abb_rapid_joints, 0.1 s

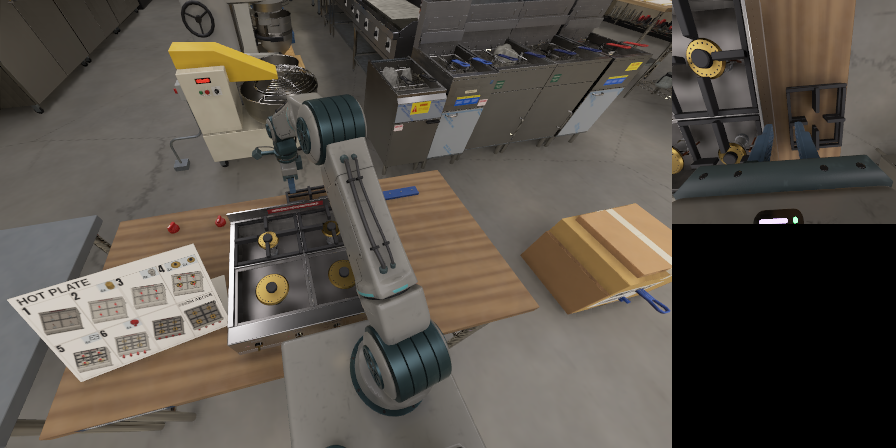R joints -8 48 5 75 -4 57 -75, 670 124 236, 0 0 -100, 100 -1 0, 30. Torso joints 604. Base. Head -14 52. Camera -3 132 848, 60 -15 -78, -24 -97 0
MoveAbsJ [-8.4,48.2,5.2,75.1,-4.4,56.7,-75.4], vmax, fine, tool0;
g_MoveTo 30.5;
Set_torso [603.6];
Set_base [0.0,0.0,0.0];
Set_head [-14.0,51.7];

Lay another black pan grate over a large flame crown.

MoveAbsJ [-4.6,55.1,5.3,61.9,-4.7,62.8,-79.9], vmax, fine, tool0;
Set_base [0.1,0.0,0.0];
Set_head [-14.1,51.7];
